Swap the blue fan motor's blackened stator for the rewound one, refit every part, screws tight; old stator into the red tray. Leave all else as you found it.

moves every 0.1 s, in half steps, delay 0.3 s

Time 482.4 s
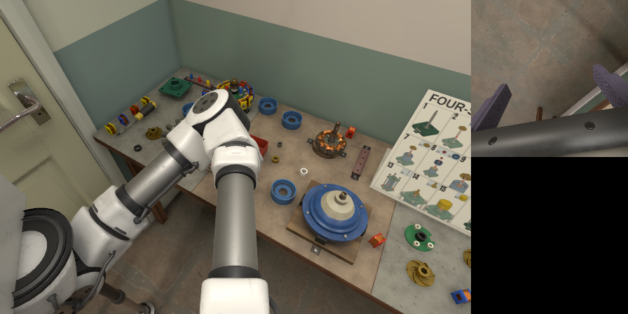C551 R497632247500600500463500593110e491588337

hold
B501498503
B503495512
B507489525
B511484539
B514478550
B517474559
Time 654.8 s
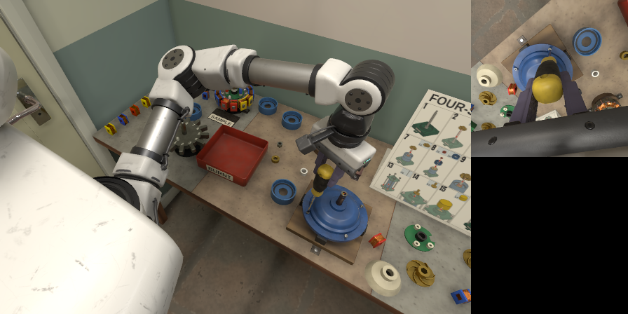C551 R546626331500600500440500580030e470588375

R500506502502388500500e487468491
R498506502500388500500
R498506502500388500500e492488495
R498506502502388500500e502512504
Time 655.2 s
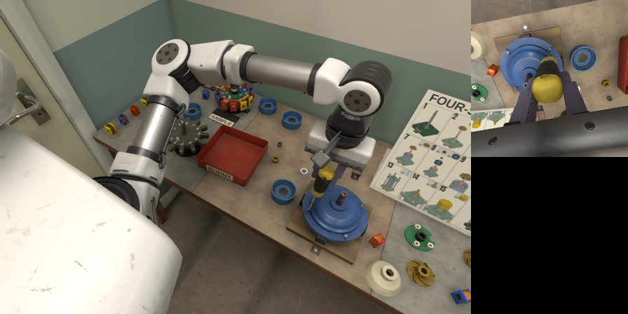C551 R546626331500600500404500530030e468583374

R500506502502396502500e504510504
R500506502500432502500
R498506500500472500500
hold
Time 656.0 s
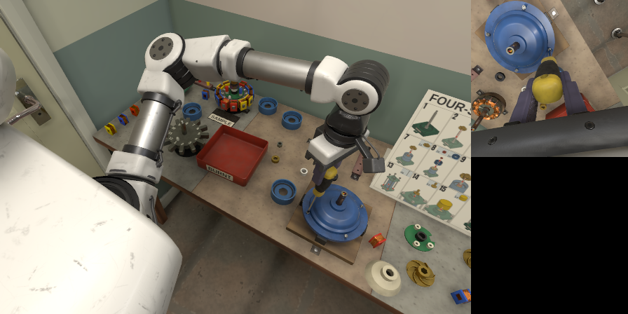C551 R546626331500600500417500445030e466581374

R500490500502506500500
R502496500500542500500
R502498500500584500500
R502500500498606500500
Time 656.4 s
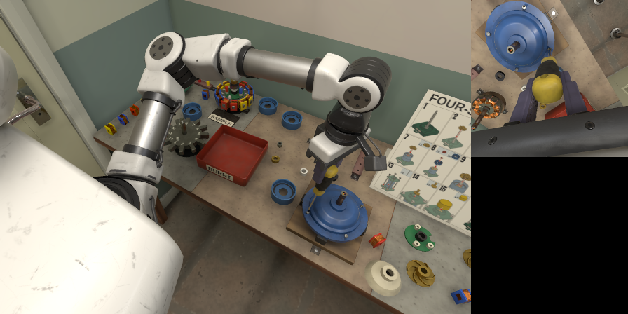C551 R546624332500600500416500446030e466580373

R502500498500608500500
R502500498500608500500e510516503
R500500498500610500500e506506500
R500500498500610500500e498494498
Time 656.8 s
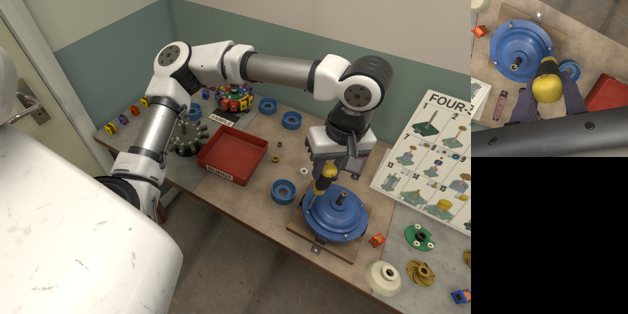C551 R546624331500600500402500519030e470588376

R500500498498602500500e500500500
R500504500500564500500
R500506500500526500500
R500512498
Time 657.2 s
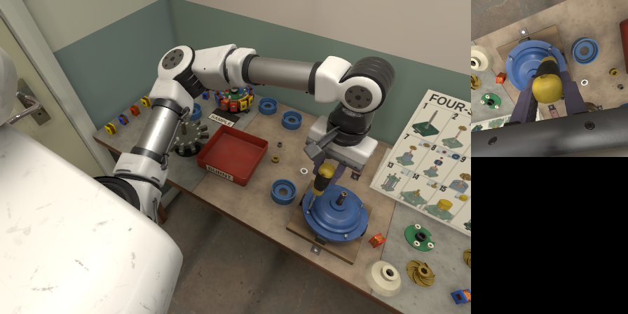C551 R546624331500600500440500580030e470589375

R500514498
R500510500
hold
hold
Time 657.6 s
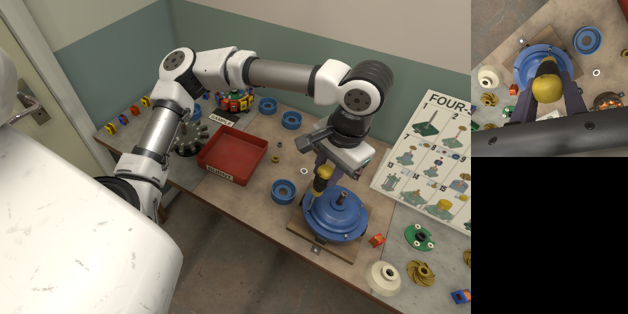C551 R546626331500600500444500583030e471590376

R500508502500452500500
R500508502500404500500
R500508504500382500500
R500508502502380502500
R498508502502378502500e490478493
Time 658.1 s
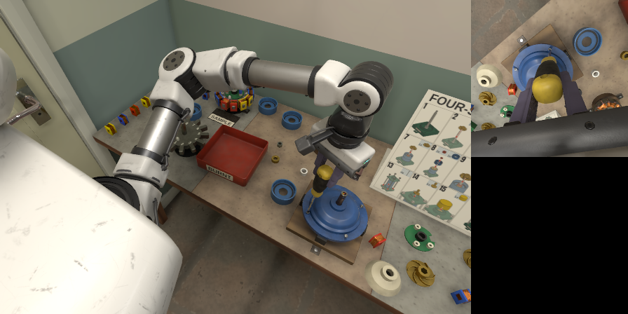C551 R546626331500600500421500561030e469587375

R498508502502378500500e492492497
R498508504500378500500e496504502
R498508502500378500500e496496500
R498508500502378500500e496496500
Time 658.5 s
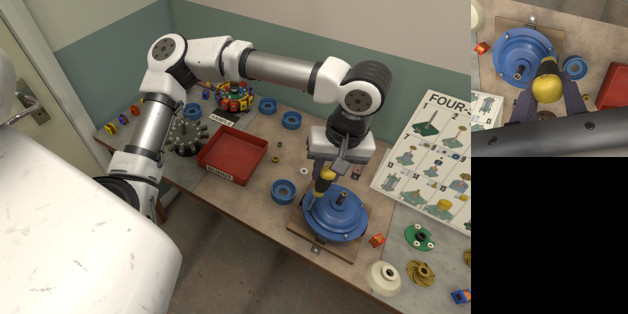C551 R546626331500600500400500492030e467581373

R498508500502380502500e500502502
R498508500500380502500e498500500
R498508500500378500500e500506502
R498506498502378500500e498500500
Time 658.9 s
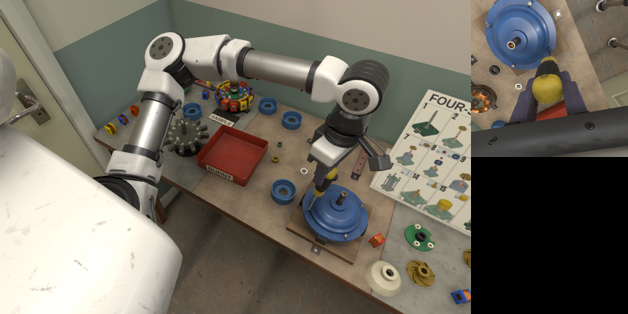C551 R546626331500600500441500419030e466581373

R498506498502378502500e502504502
R498506500502378502500e502502500
R498506500502378500500e500500500
R500506498500378500500e502504502
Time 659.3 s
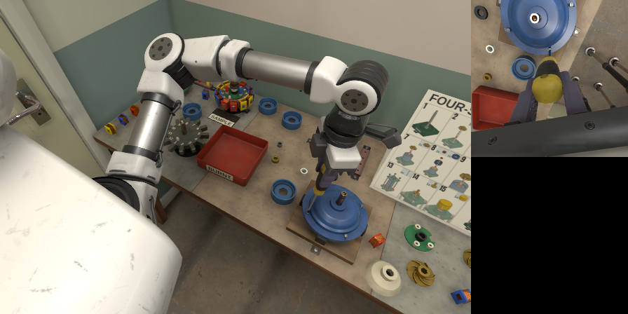C551 R545626331500600500522500402030e466581373

R500506498500380502500e502496498
R502506498500380502500e504502500
R502506500502386502500e500494496
R500506500500426502500
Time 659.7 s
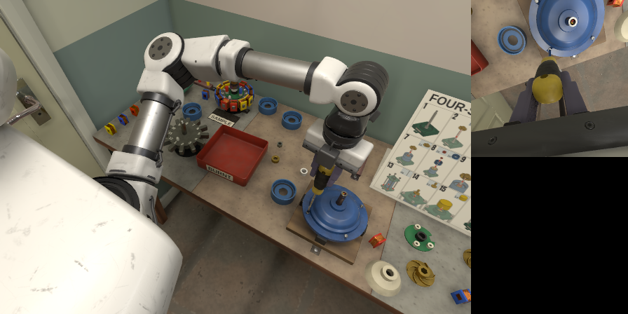C551 R545626331501600500588499453030e466581373

R500506500500470500500
hold
hold
R500496500500498502500
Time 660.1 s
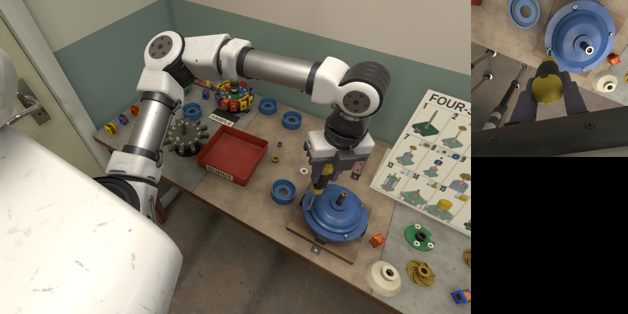C551 R546626331500600500599500515030e466579373

R498486502
R494468504500500500500
R485458509500502500500
R458468529498506502500
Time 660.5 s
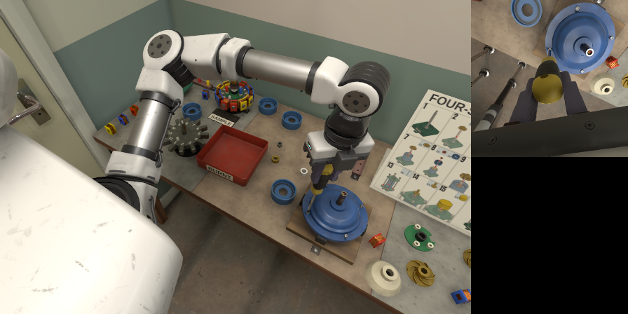C551 R546625331500600500599501516030e466579372

R427486549496510502500e422522523
R408496562494514502500
R404498564494514504500
R406500564494514504500
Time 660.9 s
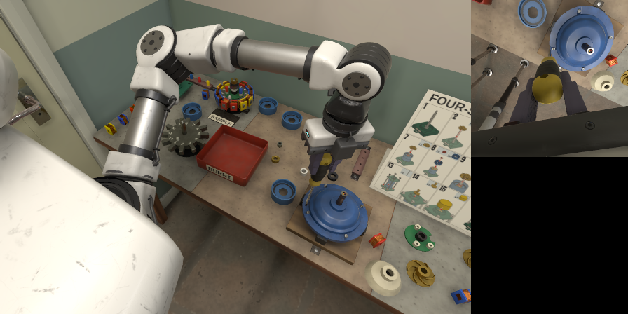C551 R537619336499600499599501512030e457579374

R406500564496514504500
R404500564496514504500e396518491
R404500564494514504500e392494473
R404500564494514502500e394492465
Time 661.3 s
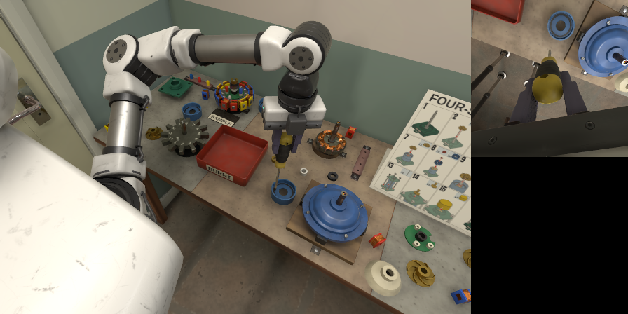C551 R518618350497600495600503502030e436586377

R404500564494514502500e402494461
R406500564496514502500e412498460
R406500562496514504500e421494457
R406500562494514502500e429490453
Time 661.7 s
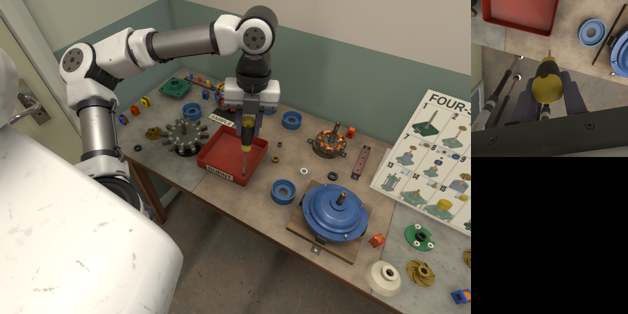C551 R500618362495600492600504493030e414586371

R406498564494514502500e435480448
R404500564494514502500e445494456
R404500562496514502500e452498461
R406500562494514502500e460496463
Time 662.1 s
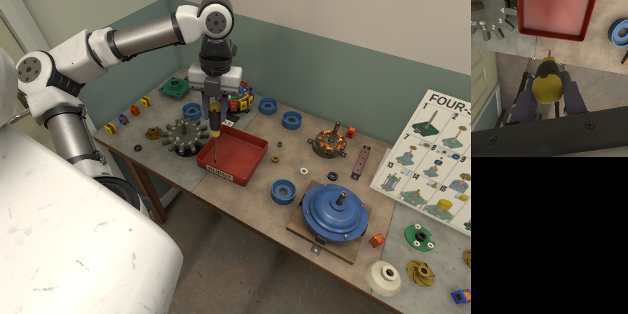C551 R481618375493599488598505482030e398584361

R406498562494514502500e470484464
R406500564494514502500e476484468
R406500564496514502500e481498481
R406500564494514502500e487496483
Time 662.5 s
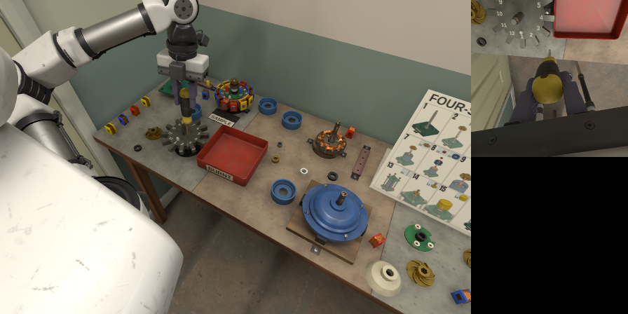C551 R461618388491598484596505473030e389583353

R406502564494514502500e495490488
R406500562494514502500e498496496
R406500562494514500500e502506506
R408500564494514500500e509500509
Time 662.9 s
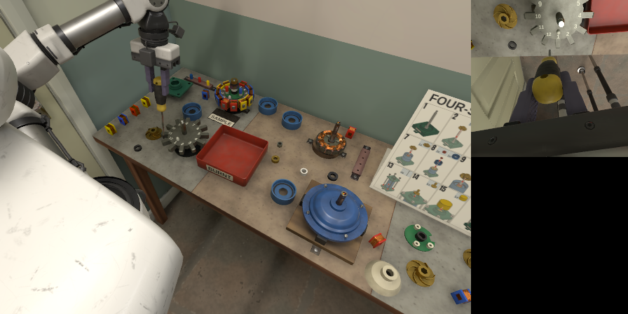C551 R442618402489598481593504463030e387581349

R408502564494514502500e517490511
R408504562494514502500e525488518
R414516558494512502500e526498526
R439550540490508505500e520518527
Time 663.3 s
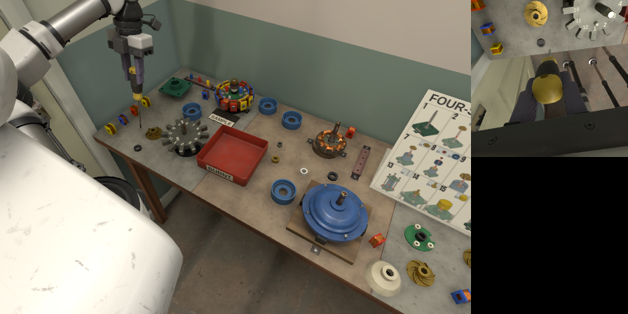C551 R422618415487597477589501454030e388581351

R471584520487506507500
R491596507487504509500
R498584500489502507500e503530518
R502560498492500505500e507512511
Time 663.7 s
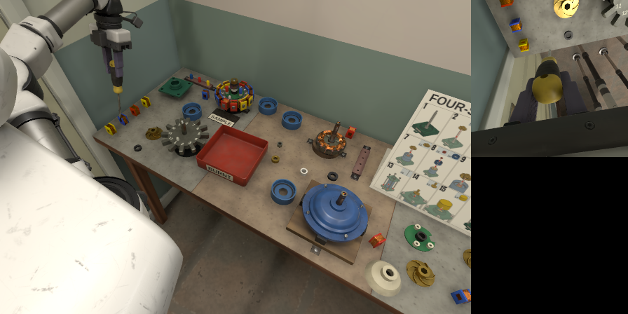C551 R406625425483594472585500448030e392584356

R502538498e506500506
R500526500
R500520500
R500512500
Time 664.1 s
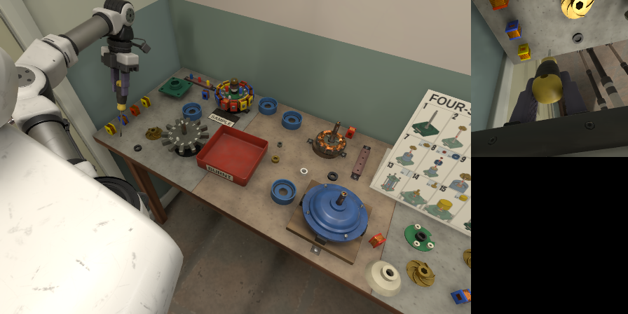C551 R406641426478591465585500447030e393588359

hold
hold
R502502504502500498506
R505504508504500498500
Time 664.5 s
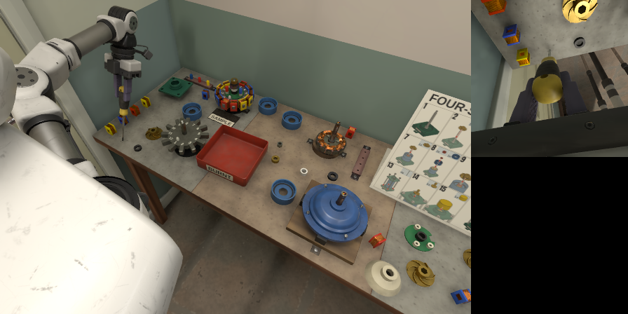C551 R406644426478591465585500447030e393589359

R511510517508500497500
R516518527513500493500
R524528538517500489500
R529540548521500487500
